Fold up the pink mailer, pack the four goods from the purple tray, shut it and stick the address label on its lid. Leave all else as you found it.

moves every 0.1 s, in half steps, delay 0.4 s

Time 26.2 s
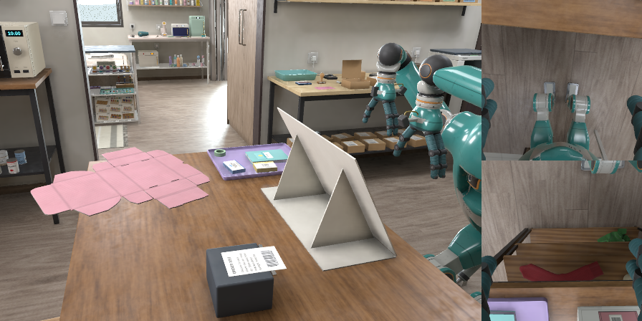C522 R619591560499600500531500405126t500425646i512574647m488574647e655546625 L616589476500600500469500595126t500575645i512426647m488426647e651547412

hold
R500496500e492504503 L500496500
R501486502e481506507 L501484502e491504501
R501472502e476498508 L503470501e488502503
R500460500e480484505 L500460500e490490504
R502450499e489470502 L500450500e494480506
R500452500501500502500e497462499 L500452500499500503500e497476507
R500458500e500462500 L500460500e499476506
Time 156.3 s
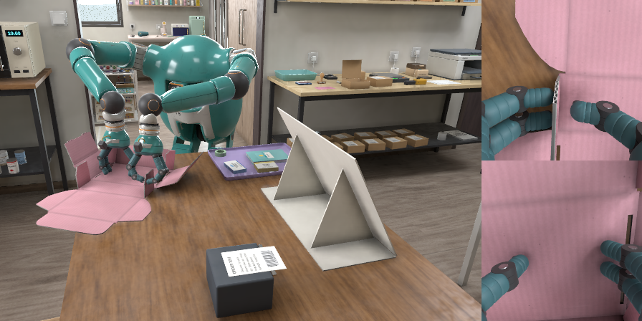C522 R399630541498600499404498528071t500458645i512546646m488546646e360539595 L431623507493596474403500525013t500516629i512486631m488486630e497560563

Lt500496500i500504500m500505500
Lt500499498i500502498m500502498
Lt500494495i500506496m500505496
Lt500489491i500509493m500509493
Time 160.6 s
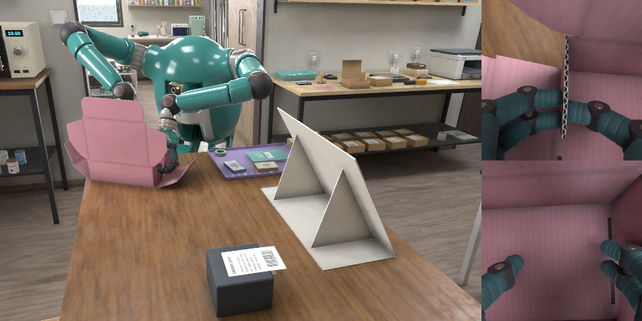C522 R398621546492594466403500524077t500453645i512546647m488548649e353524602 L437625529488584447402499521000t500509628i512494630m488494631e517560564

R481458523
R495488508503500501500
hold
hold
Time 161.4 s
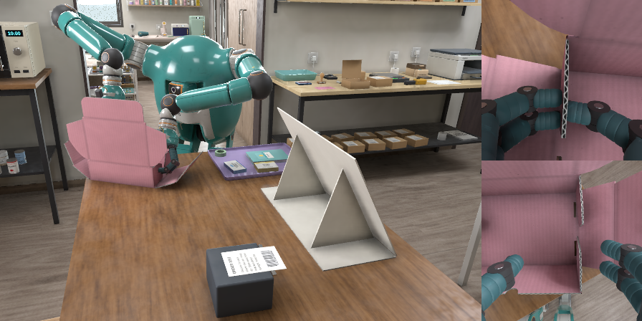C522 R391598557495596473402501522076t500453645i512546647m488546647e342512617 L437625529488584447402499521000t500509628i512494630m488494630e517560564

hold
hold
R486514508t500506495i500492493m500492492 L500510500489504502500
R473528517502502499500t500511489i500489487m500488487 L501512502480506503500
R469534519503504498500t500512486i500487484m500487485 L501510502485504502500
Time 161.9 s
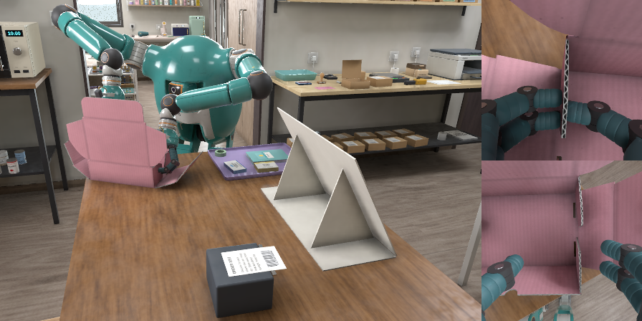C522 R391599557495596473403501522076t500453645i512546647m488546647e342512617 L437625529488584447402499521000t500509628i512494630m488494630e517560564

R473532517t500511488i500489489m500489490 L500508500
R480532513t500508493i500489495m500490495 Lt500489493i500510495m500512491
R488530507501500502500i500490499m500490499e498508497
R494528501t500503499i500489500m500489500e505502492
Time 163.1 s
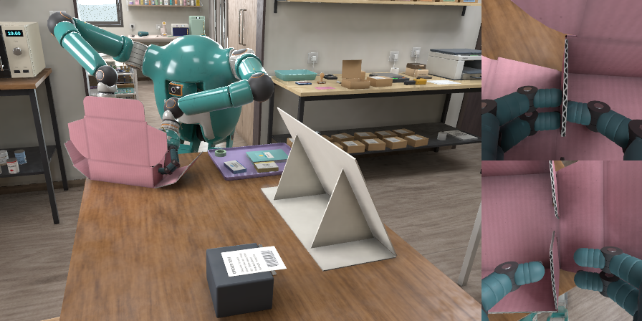C522 R383614562495597475403501524026t500476630i512518631m488518631e337518617 L437626529485578439403500523000t500509628i512494630m488494630e518561564

R500524500t500502499i500498499m500498499
Rt500501500i500501500m500501500
R500506500
hold
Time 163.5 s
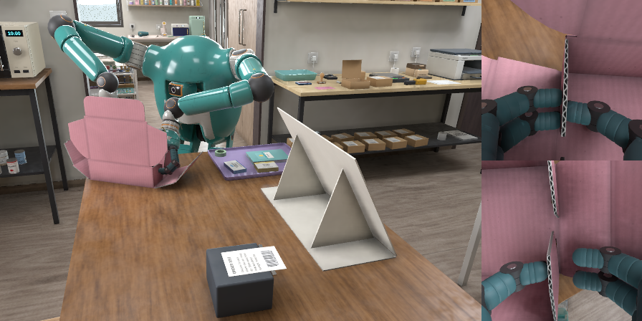C522 R383619562495597475403501524020t500480630i512517631m488517631e338521615 L437626529485578439403500523000t500509628i512494630m488494630e518562564

hold
hold
hold
hold
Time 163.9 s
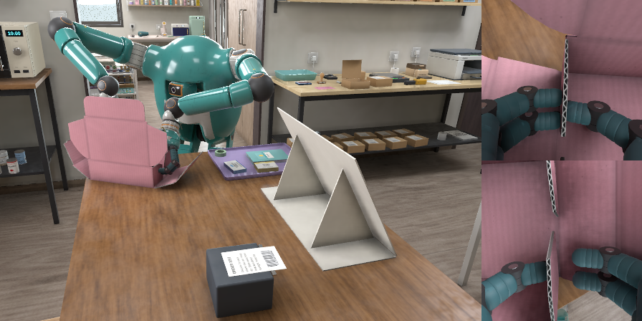C522 R383622562495597475403501524019t500481629i512517630m488517630e338523614 L437626529485578439403500523000t500509628i512494630m488494630e518562564

hold
R502498499
hold
R500500500
hold
Rt500504500i500496500m500496500
Rt500505500m500495500
Ri500495500
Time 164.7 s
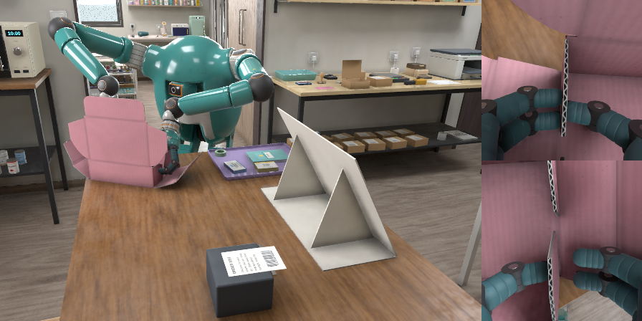C522 R384622562495597475403501524019t500481629i512517630m488517630e338523614 L437626529485578439403500523000t500509628i512494630m488494630e518562564

Rt500504500i500495500m500495500
Rt500503500i500495500m500495500
Rt500503500i500495500m500495500
Rt500503500i500495500m500495500
Rt500504500i500495500m500495500
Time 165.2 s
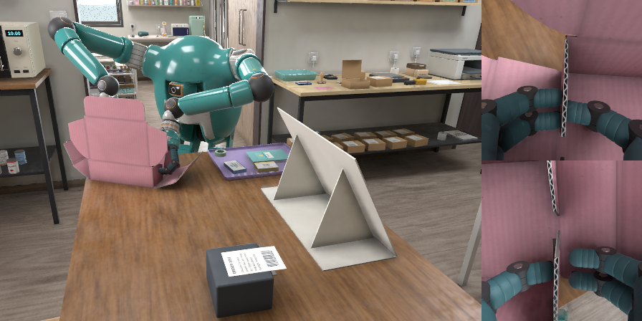C522 R383622562495597475403501524010t500486629i512513630m488513630e338523614 L437626529485578439403500523000t500509628i512494630m488494630e518562564

Rt500500499i500500499m500500499
Rt500504497i500497498m500497498
Rt500509493i500493495m500494496
Rt500512491i500490493m500491494
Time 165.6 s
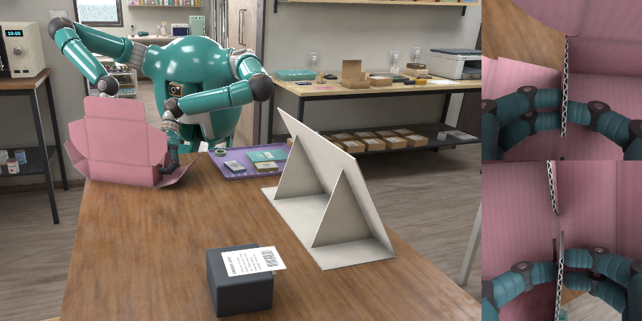C522 R383622562495597475403501524002t500489630i512508631m488507631e338523614 L437626529485578439403500523000t500509628i512494630m488494630e518562564

Rt500511492i500490494m500492495
Rt500512492i500489494m500491495
Ri500490495 Lt500489494
hold
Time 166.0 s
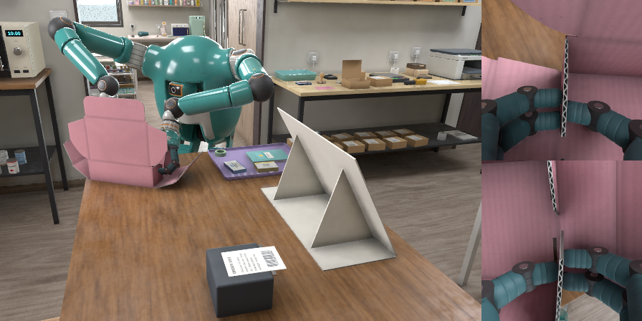C522 R383622562495597475403501524000t500490629i512508630m488505629e338523614 L437626529485578439403500523000t500509628i512494630m488494630e518562564

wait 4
R499502498
R496508490
R496514482
R495520480
R495522480 L499506498500500500500
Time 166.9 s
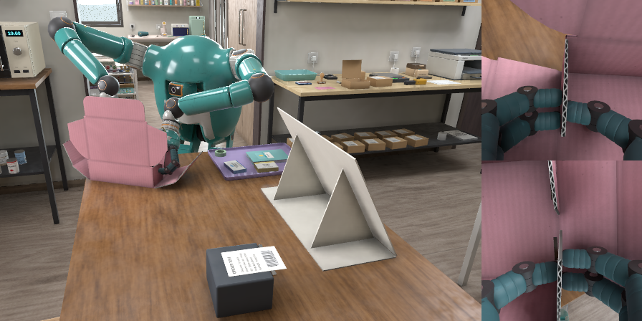C522 R384622562494597475403501524000t500490629i512507630m488505629e338522614 L437626529485578439403500523000t500509628i512494630m488494630e518562564

R496526486 L500508500490500504500
R499528494 L500508500480500505500
R498524501 L500508500475500506500
L500508500475500506500e499518503
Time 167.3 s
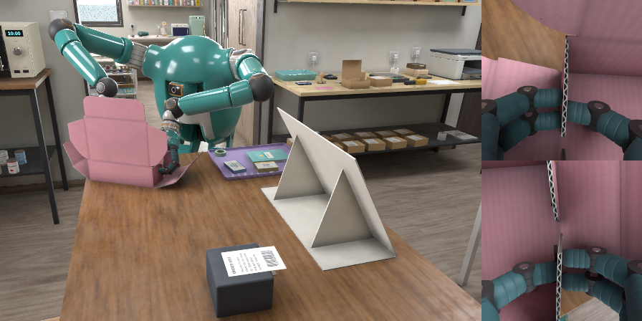C522 R383624559495597475403501524000t500490628i512507630m488505629e339524612 L437626529485578439403500523000t500509628i512494630m488494630e518562564

R497514507502502499500t500511494i500490493m500490495 L499508498475500506500e497516502
L500508500476500508500e491510501
L500508500484500505500e494504499
hold
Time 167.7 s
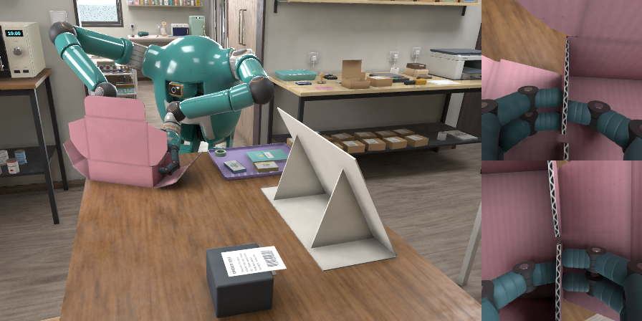C522 R383627556495597474403501524000t500491628i512506630m488506629e340526610 L437626529483569430403500524000t500509628i512494631m488494629e518565565

hold
hold
R499502498500500500500 Le497500499
hold
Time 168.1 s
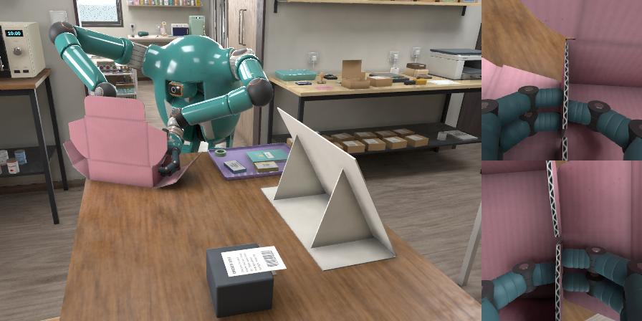C522 R383627557495597475403502525000t500491628i512506630m488506629e340526610 L437625529480557420403500524000t500509629i512494631m488494628e517566565

R499502498
L500508500i500510493m500511494
R499500498500500500500
hold
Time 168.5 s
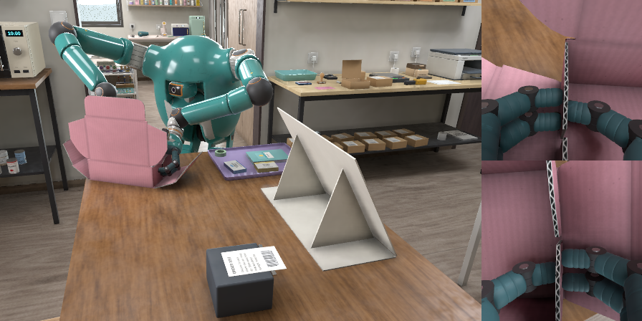C522 R383627557495597475403501525000t500491628i512506630m488506629e340526611 L437625529480558421403500524000t500509629i512494631m488494628e517565564

hold
hold
hold
R500502500t500506497i500495496m500495497
Rt500499500i500499500m500499500
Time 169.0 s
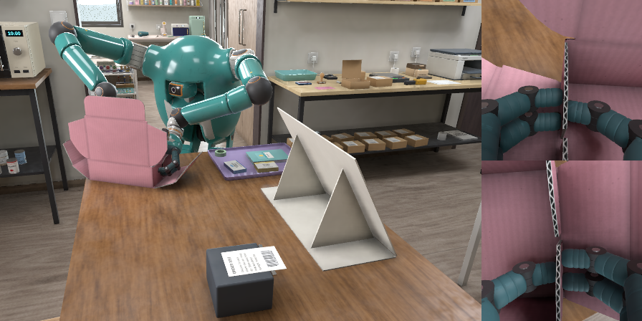C522 R383627557495597475403501525000t500491628i512506630m488506629e340526610 L436625529481558421403500524000t500509629i512494631m488494629e517564564

Rt500498500i500502500m500501500
Rt500497500i500503500m500503500
Rt500497500i500504500m500504500 Li500511492m500510495
Rt500492501i500509500m500510500
Rt500484501i500517500m500517501
Rt500484502i500518500m500519501
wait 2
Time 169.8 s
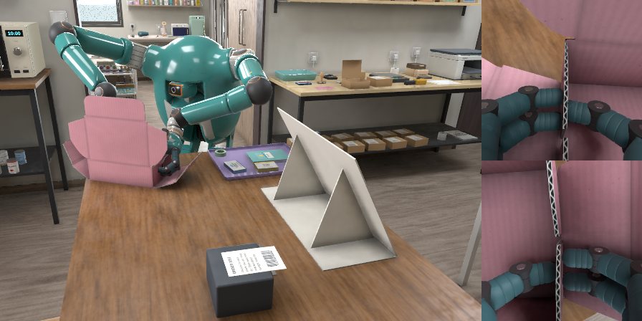C522 R383627557495597475403501525003t500488628i512508630m488508629e340526611 L436625529481558421403500524000t500509629i512494631m488494629e517564564

hold
Rt500499500
Rt500500499
hold
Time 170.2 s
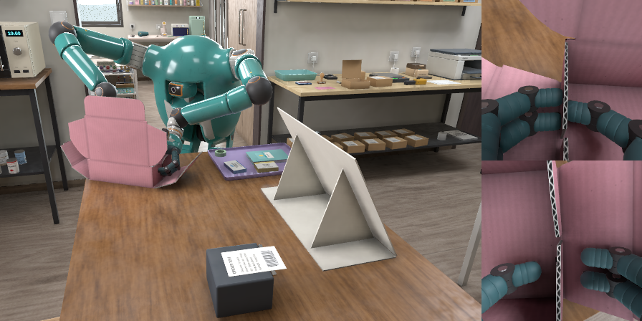C522 R383627557495597475403501525037t500472630i512526631m488526630e340526611 L436625529481558421403500524000t500509629i512494631m488494629e517564564

Li500511491m500509496
hold
R500498500
R499492503502500499500
R498476501503500498500
R497460499506500499500
R496438493508500497500
R493418488507500496500
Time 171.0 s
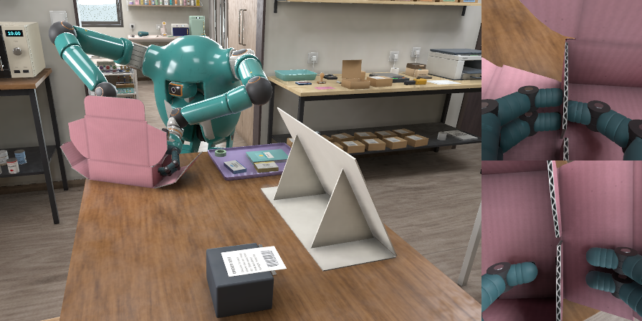C522 R383627557495597475403501525042t500470629i512529631m488529630e340526611 L436625529481558421403500524000t500509629i512494631m488494629e517564564

R482412485507500493500
R469414488506500491500e479474539
R446436496504500491500e468484548 Lt500488492i500512491m500509497
R417466507501500490500
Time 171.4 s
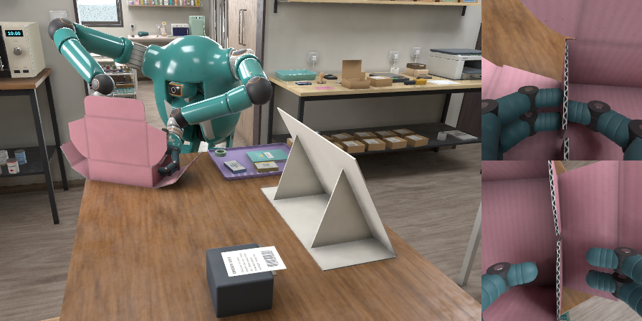C522 R382618557496598479403502525042t500470629i512529631m488529630e338523614 L436625529480558421403500524000t500509629i512494631m488494629e517564564

R398490514498500489500
R393500517497500488500
R396510518499500487500
R399524520499500487500
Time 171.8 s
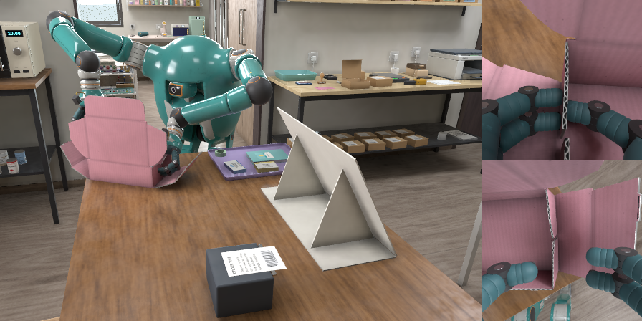C522 R375600555502598483403507525042t500470629i512529631m488529630e333518622 L436625529480558421403500524000t500509629i512494631m488494629e517564564

R416544519498498485500e472528543
R438568515498498482500e481530523
R469584510499500479500e487536506
R498590504497500476500e492540491
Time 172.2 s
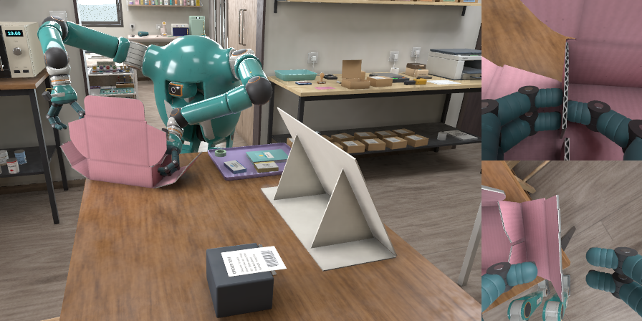C522 R356599558511598481404515525042t500470629i512529631m488529630e321524637 L436625529480558421403500524000t500509629i512495631m488494629e517564564

R528574497495498470500e497536483
R556544491495498461500
R573518485493496455500
R576508486493496450500
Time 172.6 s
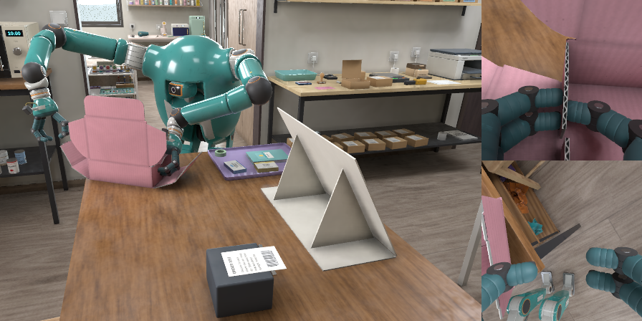C522 R340613562525595481408530524042t500470629i512529631m488529630e317531643 L436625529480558421403500524000t500509629i512495631m488494629e516564564

R574502487491498451500 Li500512490m500508497
R574496487490498454500
R573488488493498466500
R571482489498500485500e507502484
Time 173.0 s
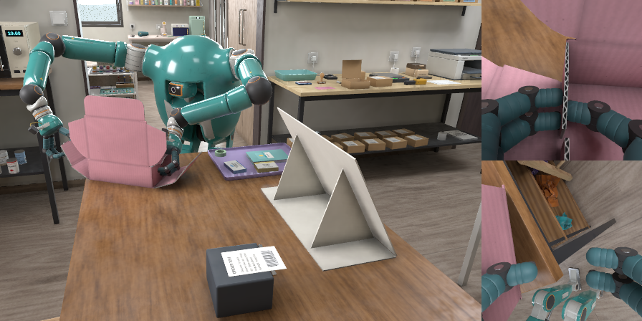C522 R349623561547586479417551522042t500470629i512529631m488529630e316540639 L436625529480557421403500524000t500509629i512495631m488494629e516564564

R568478488503500508500
R558478488506500529500
R546482488507502542500
R538490489506504548500t500499501
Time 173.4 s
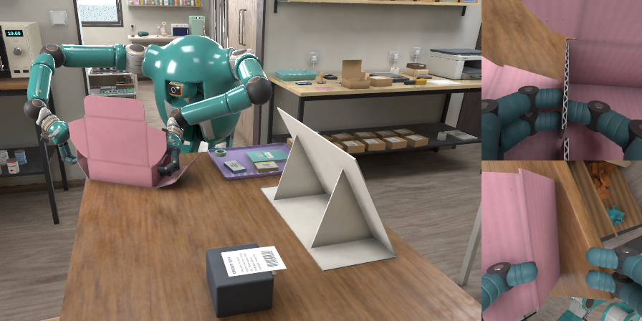C522 R367622558575562475440579516042t500470629i512529631m488529630e316549636 L436625529480558421403500524000t500509629i512495631m488494630e516564564

R528498488505506551500t500498501
R522506486503508550500t500497502
R515510486496508550500e572430446
R508514486490508549500t500497503e572440453
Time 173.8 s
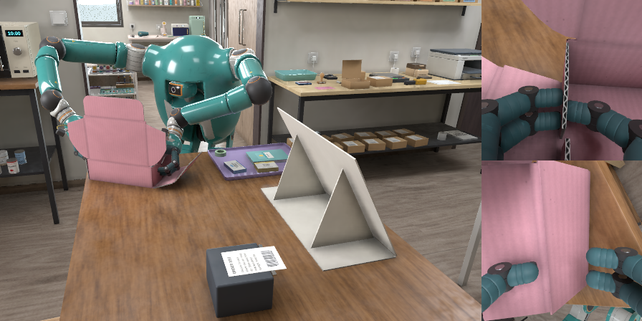C522 R380618556563574477428567518041t500471629i512529631m488529630e320539630 L436625528480557420403500524000t500509629i512495631m488494630e516564564

R504516483486508549500e572456453
R502516480483508548500e563480454
R501514483485506537500t500499502e543498464
R498506489493504519500
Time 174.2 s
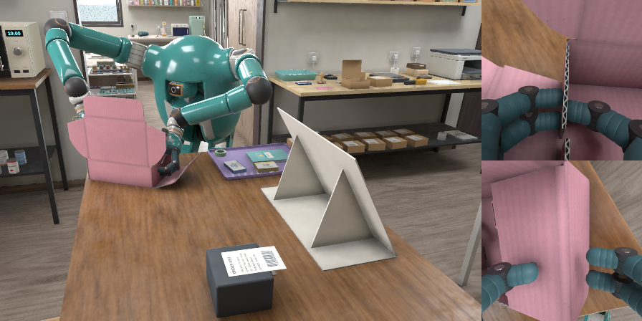C522 R384618553532591475410538523042t500470628i512529631m488529630e333522619 L436625528480557420403500524000t500509629i512495631m488494630e516564564

R495504496497502507500t500500501
Rt500501500
Rt500502500
hold
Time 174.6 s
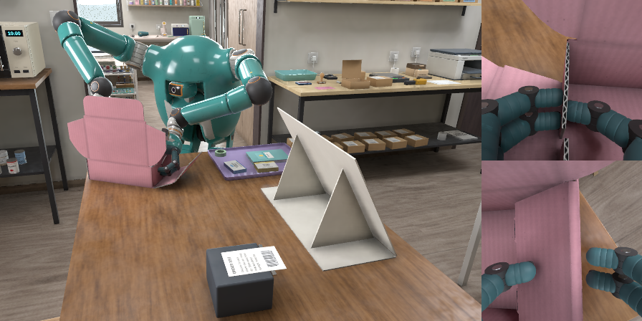C522 R385620549501593463404511524044t500468630i512529631m488529630e345517611 L436625528480557420403500524000t500509629i512495631m488494630e516564564

R494508499498502504500t500499500i500495500m500495500 L500508500497500502500t500486491i500514489m500509497e494498499
R491512496491502508500e489520497 L500508500492500503500t500486490i500514488e482478494
R488516496486502511500i500495500e479534497 L502506499e478476495
R488518496483502511500i500495500m500495500e477540498 Lm500509496e487490498
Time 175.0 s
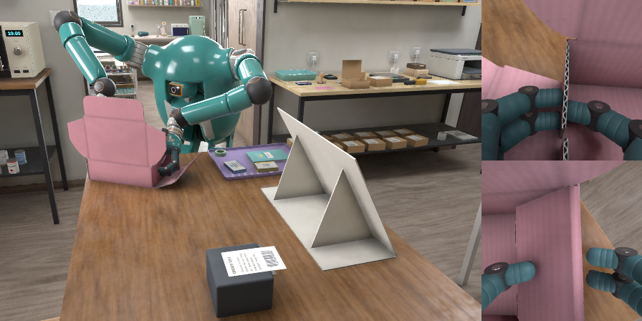C522 R385620548499592462403509525045t500467631i512529631m488529630e346517610 L436625528480557420403500524000t500509629i512495631m488494630e516564564

R490516495483502511500i500495500m500495500e483534496
R490514495485502509500i500495500e490530495
R491512494486502508500i500495500m500495500e496524493
R492510495490502506500i500495500m500495500e499518494
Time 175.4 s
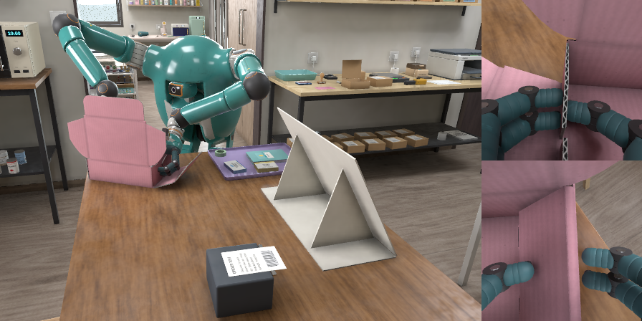C522 R383622548494590456403506525042t500466630i512525630m488525630e344520610 L436625528480556420403500524000t500509629i512495631m488494630e514560564

R495510496493500504500i500495500e500512496
R495508496494500501500i500495500m500495500e501506497
R496506498494500501500i500495500m500495500e499508498
R498504497494500501500i500495500
